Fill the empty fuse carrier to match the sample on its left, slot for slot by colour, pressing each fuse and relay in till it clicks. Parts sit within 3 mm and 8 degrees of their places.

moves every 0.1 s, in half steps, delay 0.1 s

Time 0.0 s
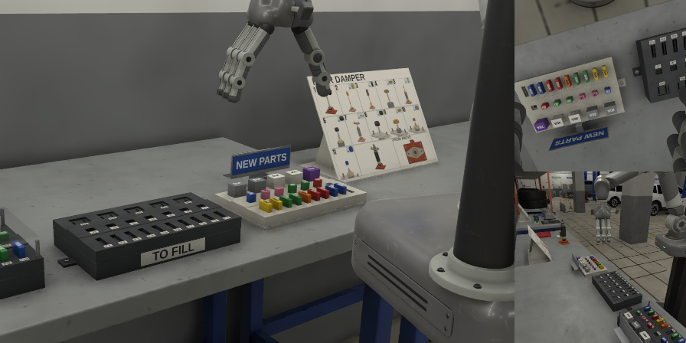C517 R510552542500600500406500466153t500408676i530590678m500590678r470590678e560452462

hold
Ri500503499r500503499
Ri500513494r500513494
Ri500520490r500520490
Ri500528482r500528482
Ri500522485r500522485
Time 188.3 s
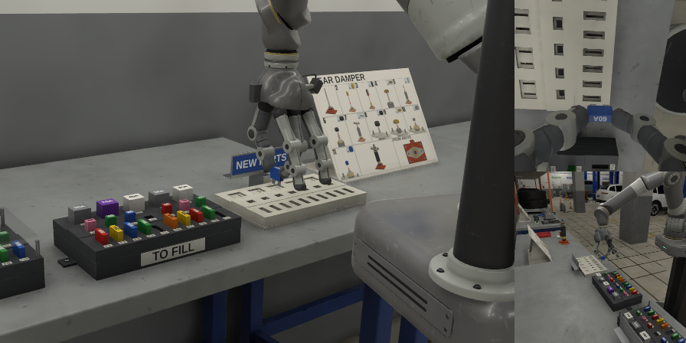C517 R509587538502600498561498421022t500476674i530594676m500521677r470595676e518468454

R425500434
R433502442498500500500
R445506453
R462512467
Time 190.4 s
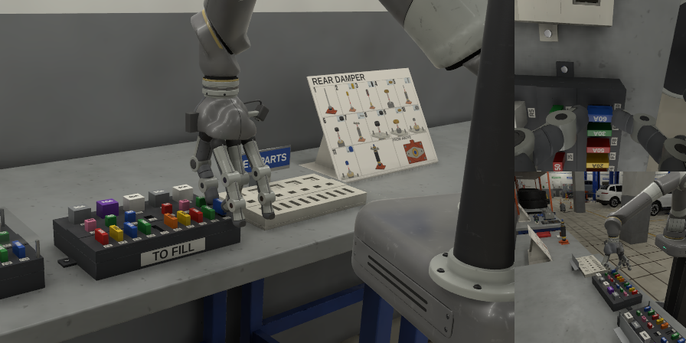C517 R487596518502600497561497421022t500476674i530594676m500521677r470595676e509472442

R500526498
R500522500
R502514500
R502502500
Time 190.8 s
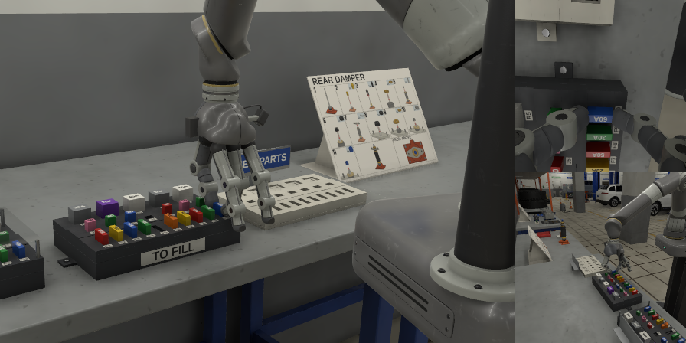C517 R487598518502600497561497421022t500477674i530594676m500521677r470595676e508473443

R502496500
R500494500
hold
hold
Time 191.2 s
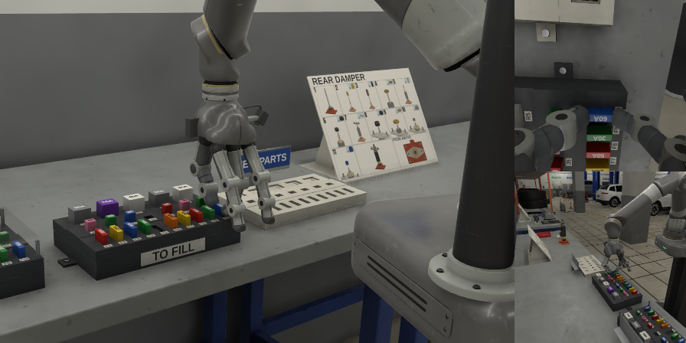C517 R487598518502600497561496421022t500477674i530594676m500521677r470595676e509473442

R502496500t500525489m500459478
Rt500509497m500485495
R500494500t500499500m500501500
R500492500t500498500m500502500
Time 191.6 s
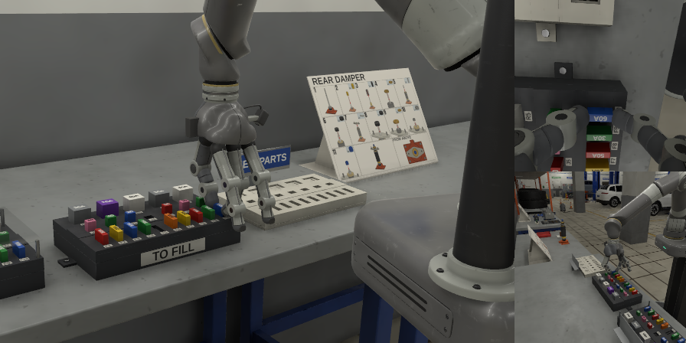C517 R487598518502600497561496421023t500476674i530594676m500522678r470595676e509473442

R500484500t500497500m500503500
R502476498
R502466500i500507497m500503500r500507497
R505452507t500498501i500515492m500503500r500517491
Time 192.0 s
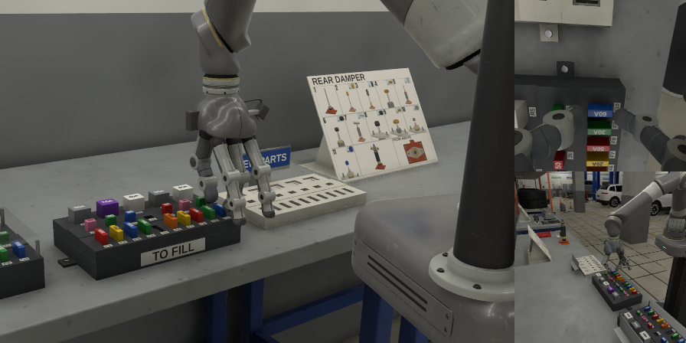C517 R487595518502600497561497421029t500473675i530594676m500525678r470595676e510471441

R512440519t500498501i500522488r500517490
R522432531t500497501i500520488m500502500r500515490
R532430548i500516489r500512491
R540434558i500509493r500512491
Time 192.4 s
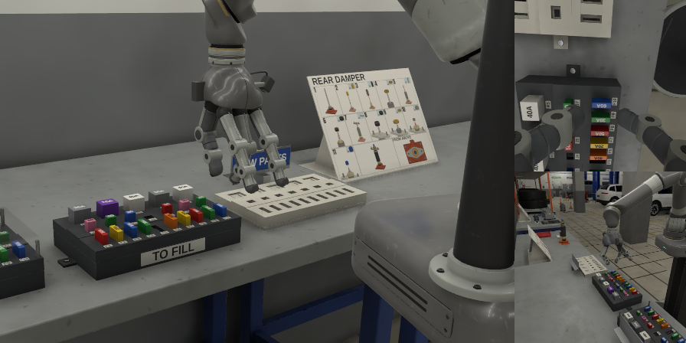C517 R490582522502600498561497421034t500471675i530615665m500528678r470612667e515466441

R546442568r500509493
R546450568
R545458565i500502498
R542466561i500501499
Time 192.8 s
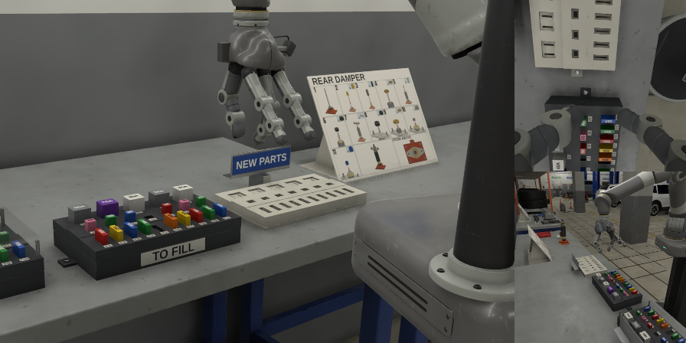C517 R499568536502600497561497421036t500470676i530624658m500528678r470624658e520464449

R536474551r500501499
R528482541
R520488529
R512494519r500502498
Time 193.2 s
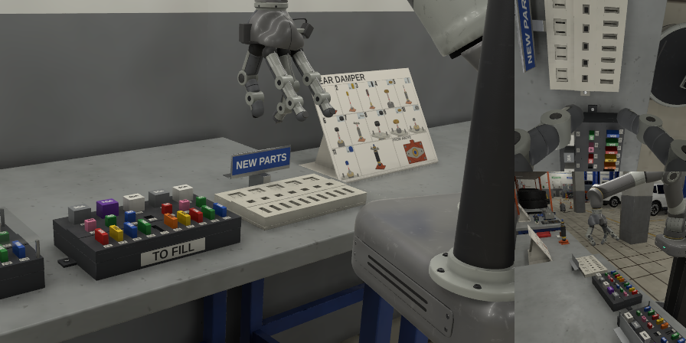C517 R507562548502600497561496421036t500470676i530624657m500528678r470623658e522466457

hold
hold
hold
hold
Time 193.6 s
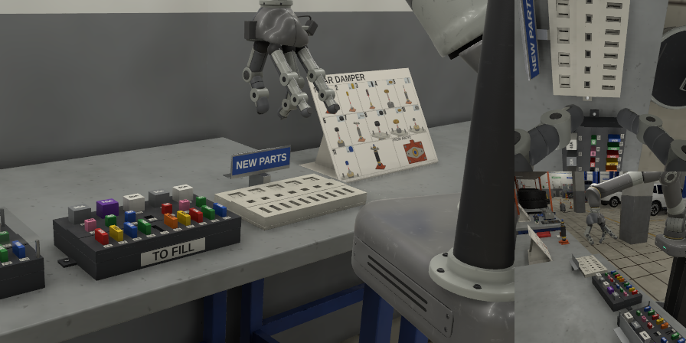C517 R509562550502600497561496421036t500470676i530624657m500528678r470623659e522466458

hold
hold
hold
hold
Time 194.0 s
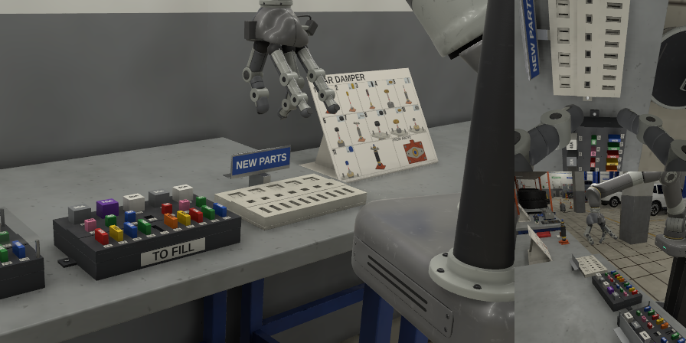C517 R509562550502600497561496421036t500470676i530624657m500528678r470623659e522466458

hold
hold
hold
hold
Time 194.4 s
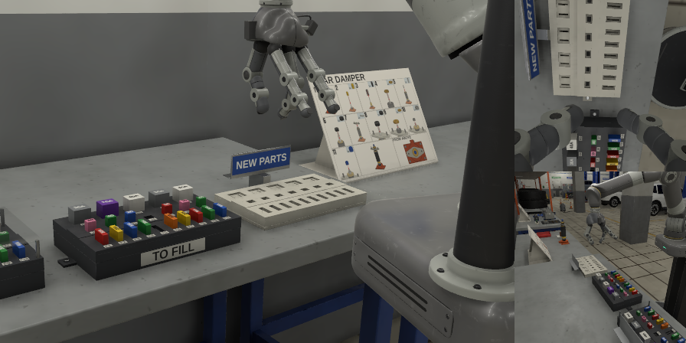C517 R509562550502600497561496421036t500470676i530624657m500528678r470623659e522466458

done
